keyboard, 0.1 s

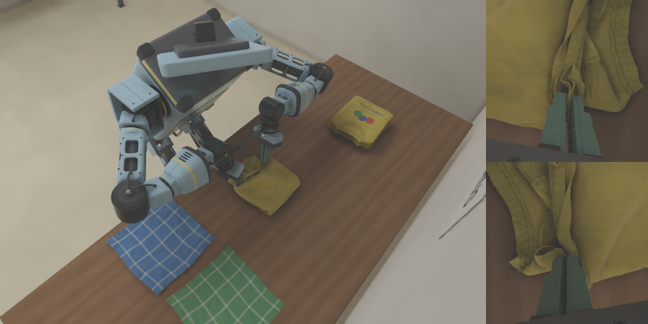R 22 1073 738, 36 93 8, 78 -25 -57, 3. L 125 1075 846, -5 94 -35, -65 23 72, 5. Base. Camera 1903, 3 79 61, 100 -4 0

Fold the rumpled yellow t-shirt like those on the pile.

R> x3 L> z2
